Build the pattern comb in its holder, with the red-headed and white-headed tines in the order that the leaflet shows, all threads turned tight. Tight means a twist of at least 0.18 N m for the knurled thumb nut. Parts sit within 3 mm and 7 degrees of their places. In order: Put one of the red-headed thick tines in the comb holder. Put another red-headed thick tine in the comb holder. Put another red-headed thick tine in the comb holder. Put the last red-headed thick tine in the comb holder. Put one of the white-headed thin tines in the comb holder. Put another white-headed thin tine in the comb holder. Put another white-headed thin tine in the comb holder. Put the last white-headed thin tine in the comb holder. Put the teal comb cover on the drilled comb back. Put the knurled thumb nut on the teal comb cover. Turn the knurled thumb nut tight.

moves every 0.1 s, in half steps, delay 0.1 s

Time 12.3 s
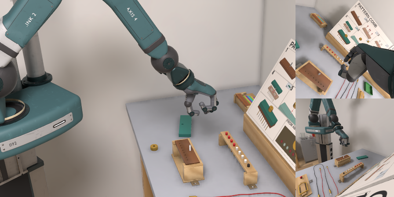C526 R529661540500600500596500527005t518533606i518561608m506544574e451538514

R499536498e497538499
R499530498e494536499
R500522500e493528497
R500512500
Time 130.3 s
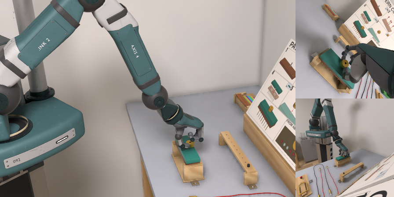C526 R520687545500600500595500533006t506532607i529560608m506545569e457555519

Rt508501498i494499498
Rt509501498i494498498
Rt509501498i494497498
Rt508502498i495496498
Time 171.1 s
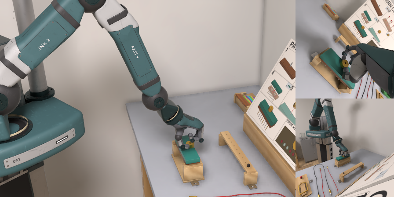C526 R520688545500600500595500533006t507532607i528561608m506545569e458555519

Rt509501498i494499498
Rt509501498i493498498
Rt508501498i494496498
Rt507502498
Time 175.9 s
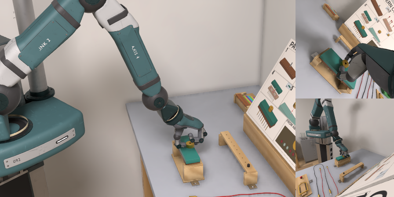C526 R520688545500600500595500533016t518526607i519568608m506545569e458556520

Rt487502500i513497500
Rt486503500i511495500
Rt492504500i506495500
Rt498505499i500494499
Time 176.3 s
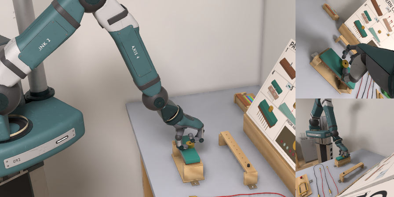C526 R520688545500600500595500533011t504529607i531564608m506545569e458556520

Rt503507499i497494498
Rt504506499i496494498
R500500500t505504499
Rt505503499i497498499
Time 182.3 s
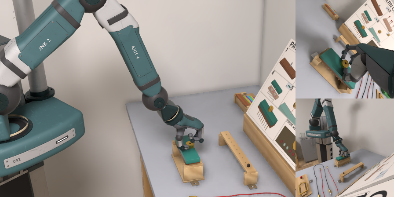C526 R520688545500600500595500533006t505531607i529560607m506545569e458556520

Rt504504499i497496499
Rt504503499i497498499
Rt505502499i496498499
Rt506502499i495499499
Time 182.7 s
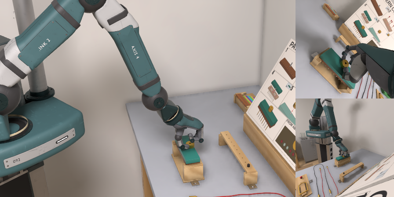C526 R520688545500600500595500533006t507532607i528561608m506545569e458556520

Rt508501498i494498498
Rt509501498i494498498
Rt508501498i494496498
Rt507502498
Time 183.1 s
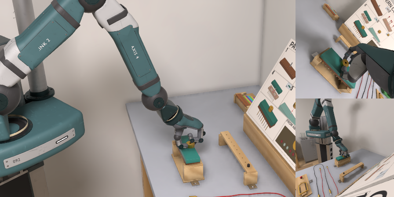C526 R520688545500600500595500533010t515530607i520566609m506545569e458556520

Rt506502498
Rt503498499i499500499
Rt502496500i499503500
Ri499504500
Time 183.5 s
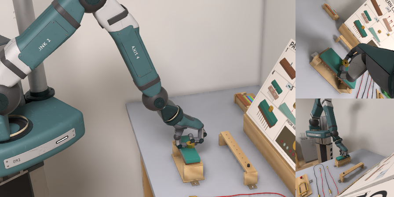C526 R520688545500600500595500533013t519527607i517566608m506545569e458556520

Rt496498500i504503500
Rt489501500i510499500
Rt485503500i513496500
Rt488504500i509495500
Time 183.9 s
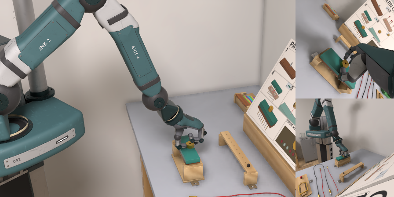C526 R520688545500600500595500533013t507527607i529566608m506545569e458556520

Rt495504499i504495499
Rt501506499i499494498
Rt504507499i497493498
Rt505505500i497495499
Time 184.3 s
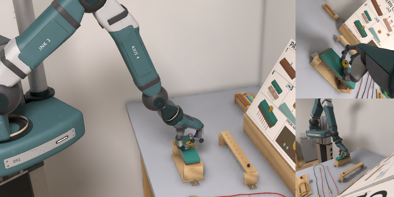C526 R520688545500600500595500533005t505532607i529560607m506545569e458556520

Ri497498500
Rt505502499i496498499
Rt506502499i495499499
Rt508501498i495499498
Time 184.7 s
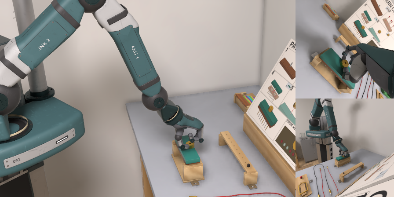C526 R520688545500600500595500533007t507532608i527562608m506545569e458556520

Rt509501498i494498498
R503502501t509501498i494497498
Rt508502498i495496498
Rt506502498
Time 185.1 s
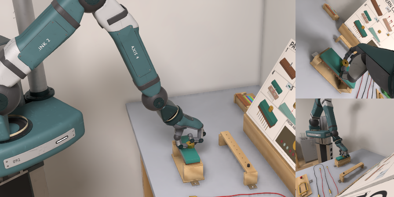C526 R520688545500600500595500533011t516529608i518565608m506545569e458556520

Rt504498499i499500500
Rt503497499i499503500
Rt502497499i499504500
Rt498498500i502503500
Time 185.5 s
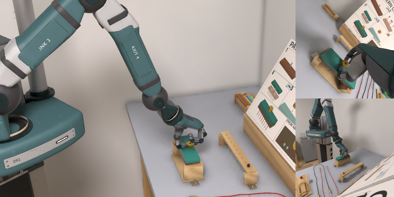C526 R520688545500600500595500533015t519526607i517567608m506545569e458556520

Rt492500500i508501500
Rt486502500i512497500
Rt486503500i511495500
Rt492504500i506495500
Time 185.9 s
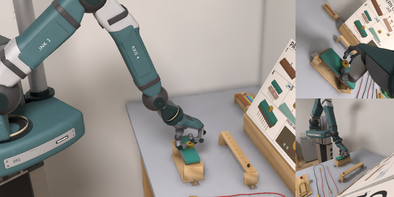C526 R520688545500600500595500533013t506527607i529566608m506545569e458556520

Rt499505500i501494499
Rt503507499i497493498
Rt504506499i496494498
R500500500t504504499i497497499
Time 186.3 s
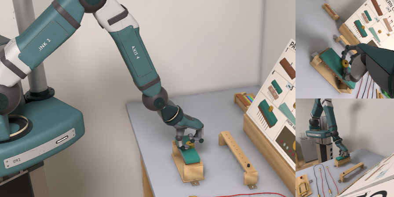C526 R520688545500600500595500533006t505532607i529560607m506545569e458556520

Rt505503499i497498499
Rt506502499i496499499
Rt507502499i495499499
Rt508501498i494498498
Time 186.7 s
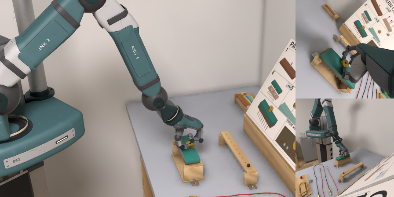C526 R520688545500600500595500533008t509531608i526564609m506545569e458556520

Rt508501498i493497498
Rt508501498i494496498
Rt507502498i496495498
hold
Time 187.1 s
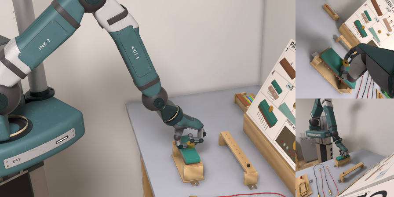C526 R520688545500600500595500533011t517530607i518565609m506545569e458556520

Rt503501499i500497499
Rt502498499i500502499
Rt502496500i500504500
Rt501497500
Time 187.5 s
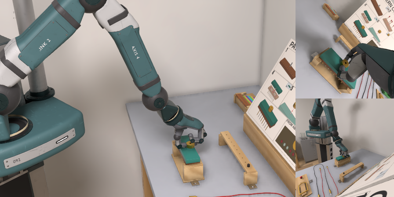C526 R520688545500600500595500533015t520526607i518568608m506545569e458556520

Rt500498500
Rt499500500i500501500
Rt498500500
Rt500499500
Rt499499500m500499503
Rt498499500i499501500m500499505
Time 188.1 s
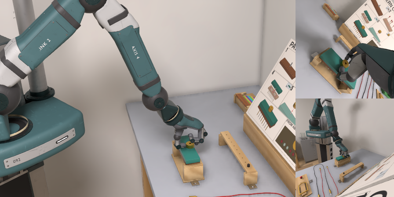C526 R520688545500600500595500533017t519524607i517569608m506544570e458556520

hold
hold
R501500497
hold
hold
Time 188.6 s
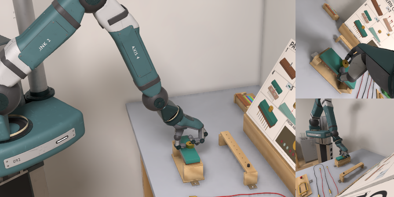C526 R520688545500600500595500533018t517524607i517570608m506544574e458556519

hold
Rt501505500i501494500
hold
Ri501494500
Rt500498500i501494500
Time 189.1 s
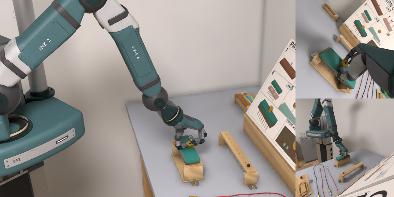C526 R520688545500600500595500533012t517527607i518564609m506544574e458556519

Rt500500499i501497498
Rt500504497i501495496m500500497
Rt501509496i501493495
Ri501493497m500500497
Rt500508497i501491496m500500497
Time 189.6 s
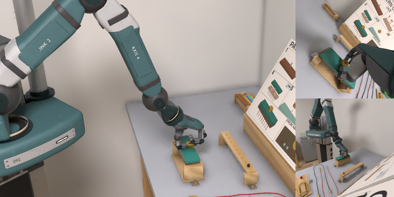C526 R520688545500600500595500533011t518528606i518564608m506544571e458556519

Rm500500497
Rm500500497
hold
Rt501508497m500500497
hold
